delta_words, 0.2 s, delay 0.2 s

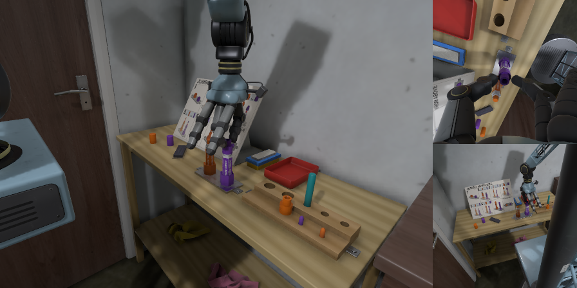R 36 225 630, 1 100 0, -57 0 -82, 28, tips 0 -27 175, 30 124 158, 0 24 178, -30 125 157. Camera 1179, 0 36 93, 100 -1 0

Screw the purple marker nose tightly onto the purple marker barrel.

R left 1 up 1 away 1 cw 8 close 10t500505501i500501500m500496501r500500500
